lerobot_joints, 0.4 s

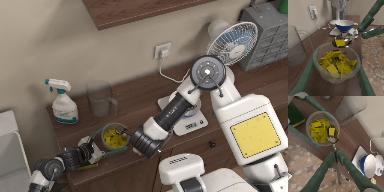R joints 146 -3 -120 120 -76 -18 -22, 551 -91 152, 57 -15 -81, 63 -56 54, 6. L joints 70 29 -51 96 -40 -5 -145, 616 -19 84, 30 -87 -40, -95 -25 -18, 107. Torso joints 405. Camera -59 254 1349, 52 -30 -80, -42 -91 7
{"right_j1.pos": 146.1, "right_j2.pos": -2.9, "right_j3.pos": -120.0, "right_j4.pos": 119.9, "right_j5.pos": -76.2, "right_j6.pos": -18.3, "right_j7.pos": -22.0, "right_grip.pos": 5, "left_j1.pos": 69.5, "left_j2.pos": 29.1, "left_j3.pos": -51.0, "left_j4.pos": 96.2, "left_j5.pos": -40.3, "left_j6.pos": -5.5, "left_j7.pos": -144.7, "left_grip.pos": 87, "t1.pos": 404.6}

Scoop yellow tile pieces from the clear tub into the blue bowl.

{"right_j1.pos": 146.0, "right_j2.pos": -3.0, "right_j3.pos": -119.9, "right_j4.pos": 119.9, "right_j5.pos": -76.6, "right_j6.pos": -18.4, "right_j7.pos": -21.8, "right_grip.pos": 0, "left_j1.pos": 69.5, "left_j2.pos": 29.2, "left_j3.pos": -50.9, "left_j4.pos": 96.3, "left_j5.pos": -40.2, "left_j6.pos": -5.4, "left_j7.pos": -144.7, "left_grip.pos": 83, "t1.pos": 404.3}
